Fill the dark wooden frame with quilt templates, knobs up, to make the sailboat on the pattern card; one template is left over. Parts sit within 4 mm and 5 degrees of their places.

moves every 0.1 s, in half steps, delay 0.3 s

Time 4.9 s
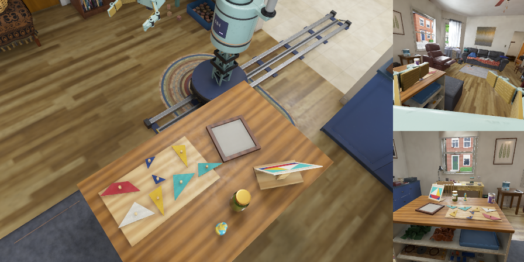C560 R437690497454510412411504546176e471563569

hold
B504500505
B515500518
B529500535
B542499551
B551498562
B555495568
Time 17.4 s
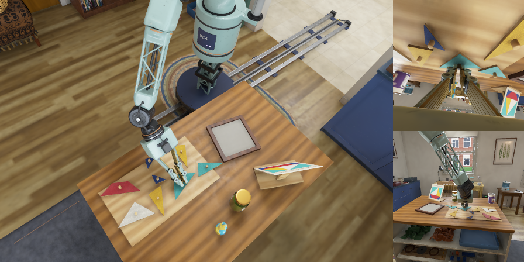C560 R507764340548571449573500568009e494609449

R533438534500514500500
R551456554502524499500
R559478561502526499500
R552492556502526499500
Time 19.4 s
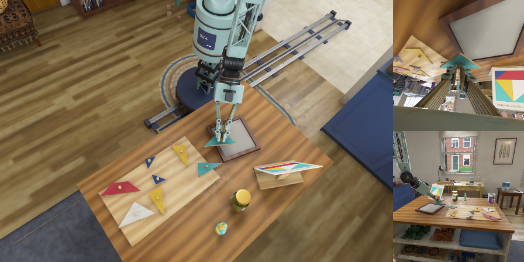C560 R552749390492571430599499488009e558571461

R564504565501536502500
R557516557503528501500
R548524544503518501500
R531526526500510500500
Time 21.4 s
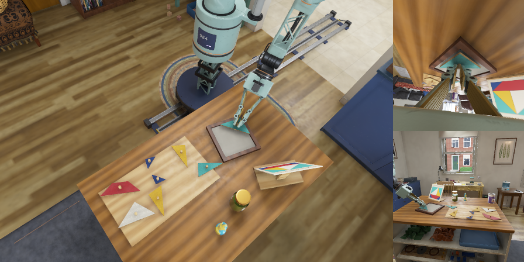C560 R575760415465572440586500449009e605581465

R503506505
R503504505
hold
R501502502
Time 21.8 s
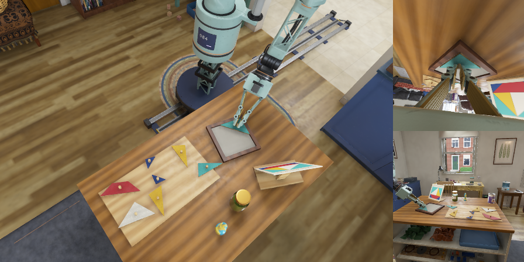C560 R576762416465572440586500449009e606583464

hold
hold
hold
R500500500500502500522
hold
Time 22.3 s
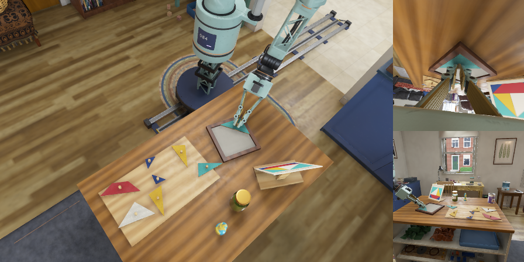C560 R576763417465572440586500449009e607584464

hold
hold
hold
hold
R500494500
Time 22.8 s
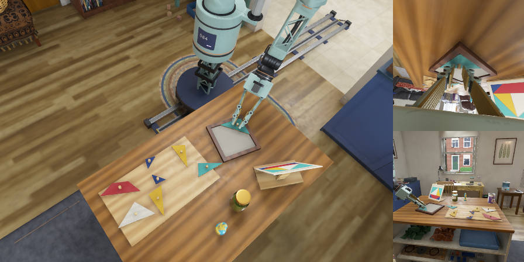C560 R576763417464572440586500448032e608584464

R501484502
R497464504
R493442504500498500500
R471434493
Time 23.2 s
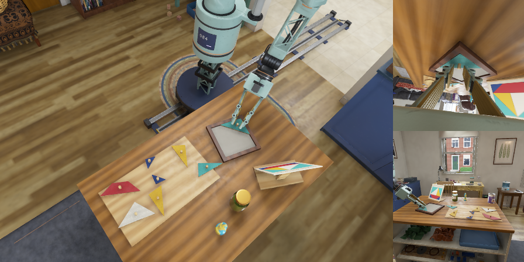C560 R576762417464572440586500448032e607583465

R439444477500496500500
R415468463502492499500
R402486456500490500500
R401496454500490500500
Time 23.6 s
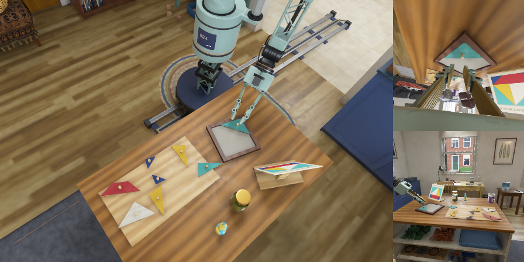C560 R572750416465572440586500450032e602573471

R400500453498492501500
R399498455497492499500
R401500454497490499500
R401500454498490501500
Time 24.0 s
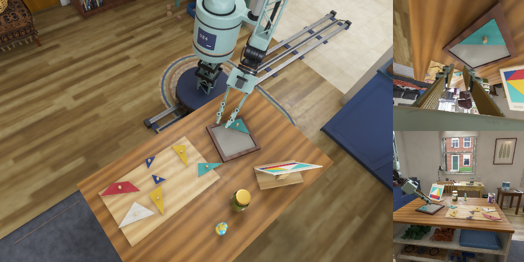C560 R552747407469573438590500456032e579568467

R400498453498490501500
R401498454499492498500
R399498455499492498500
R401498454498490501500
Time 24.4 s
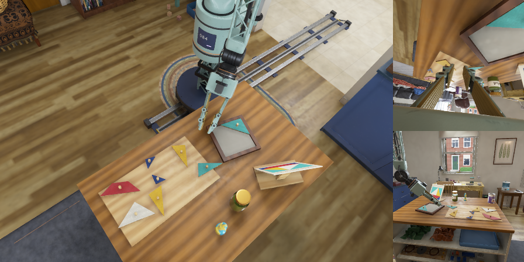C560 R531747398473572436592500462031e556569464

R400500453498490501500
R400500453497492499500
R401498454497492499500
R401498454498490501500
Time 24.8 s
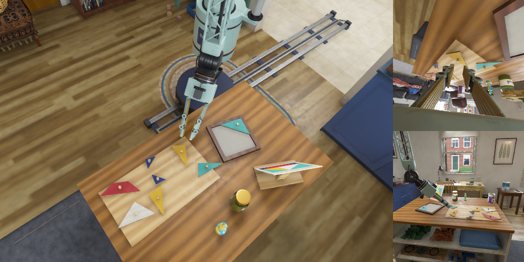C560 R509747388478572435595500468032e534569464

R401500454498490501500
R406506454500492500500
R416514456499494498500
R436524463497496499500
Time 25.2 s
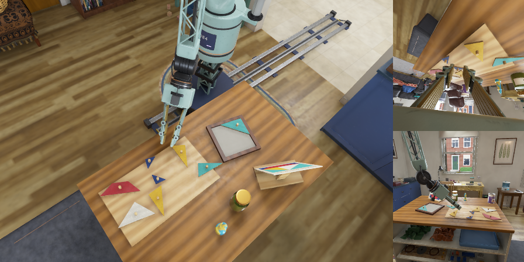C560 R488747378483572433597500475031e515572466

R462532473
R487528485
R500520491
R502510495
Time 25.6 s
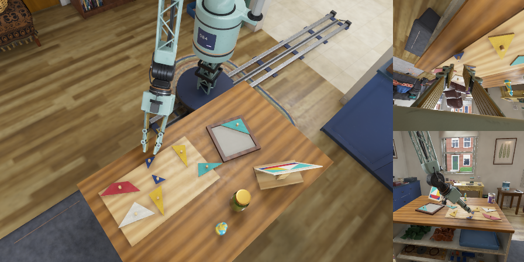C560 R472751370486573433598499479032e500578466

hold
hold
hold
hold
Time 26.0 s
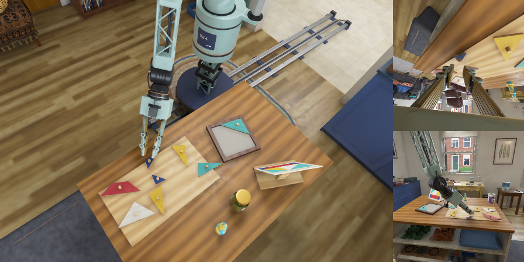C560 R471754368486572432598499479032e498582463

R500506496
R500512491501498502500
R498524485
R496530481
R497530483
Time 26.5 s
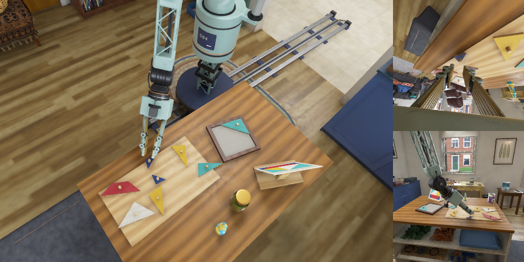C560 R471754368486572432598499479032e499583463

R500524491
R501516497
R499510498500500500477
R500506500
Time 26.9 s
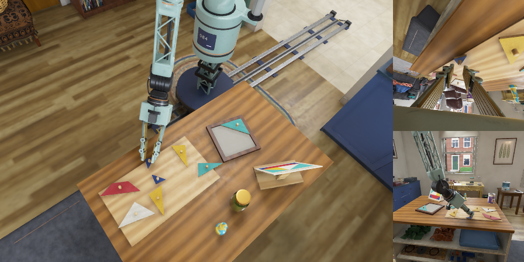C560 R470760364486572432598500480032e498588459

R500504500
hold
hold
R500502500500500500497
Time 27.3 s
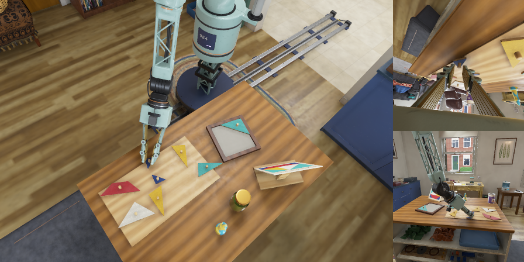C560 R470763364486572432598500480021e497591458

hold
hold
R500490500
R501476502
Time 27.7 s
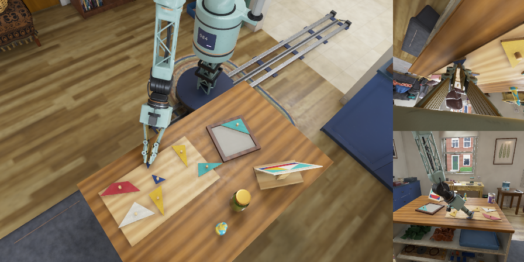C560 R470763364486572432598500480009e497591458

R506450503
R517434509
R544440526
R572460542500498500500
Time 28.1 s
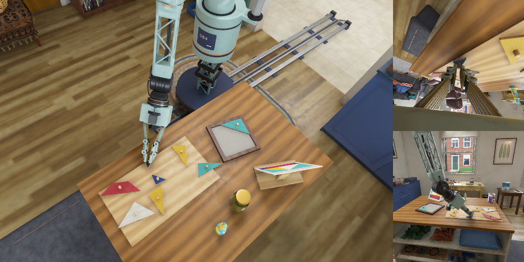C560 R470760364486572432598500480009e498589459

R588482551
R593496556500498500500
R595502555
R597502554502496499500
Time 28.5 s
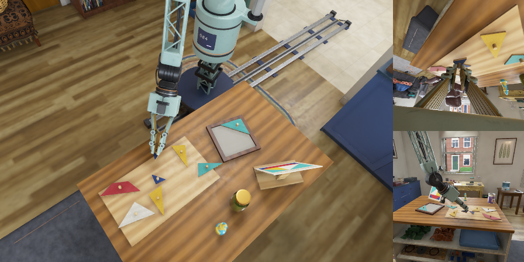C560 R481749370486572432598500480011e505577465

R598502555
R596504556
R595504555502498499500
R595502555
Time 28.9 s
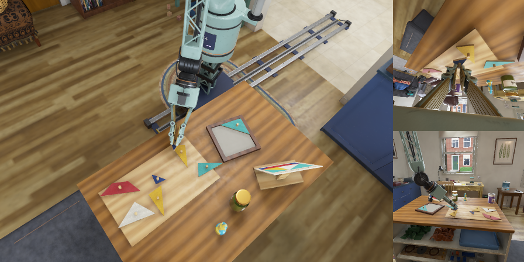C560 R501748382486571431598501481009e517573464

R595502555502498499500
R595502555
R593504556502496499500
R592506554
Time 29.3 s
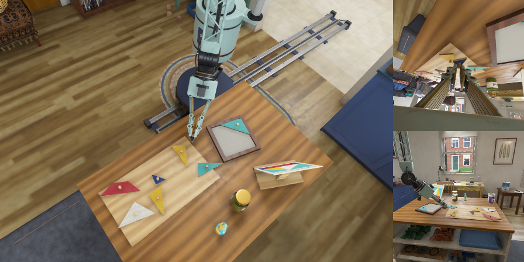C560 R521748394487571431598501482009e532571463

R578514546
R563524536
R538526522
R520522512
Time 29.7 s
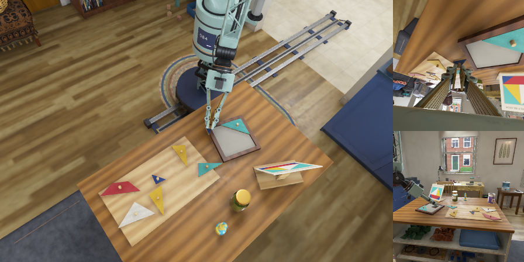C560 R541749405488572431599501484009e549570462

R509516504
R503510501501498497500
R500504500
hold
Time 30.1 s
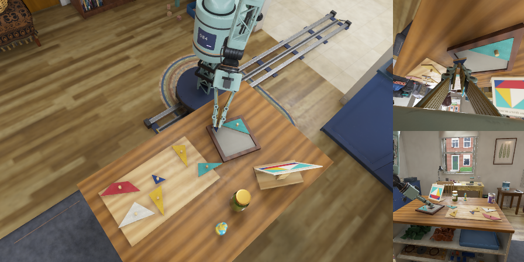C560 R548754410488572431599501484009e559575458

hold
hold
R500504500
R500510500
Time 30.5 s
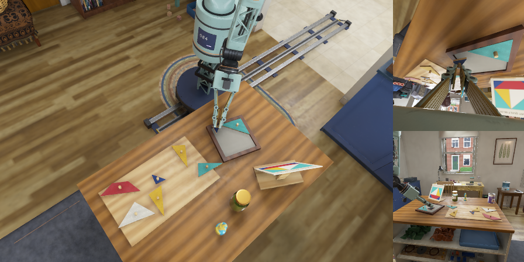C560 R549755410489572431599500484009e558576457

R499514498
R499516498500498500500
R500516500
R500514500
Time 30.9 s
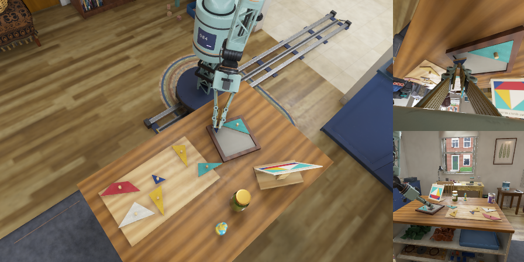C560 R548756410489572432599500485009e558577457

R500512500
R500510500
R498510501
R497508502
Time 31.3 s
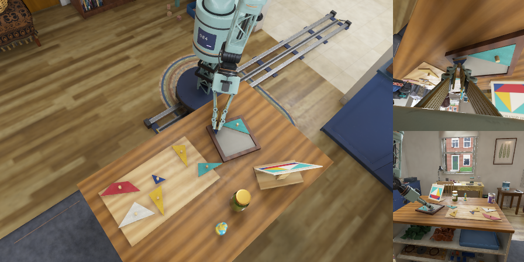C560 R548759409490572431599500485009e557581454

R495508503
R497506502
hold
hold
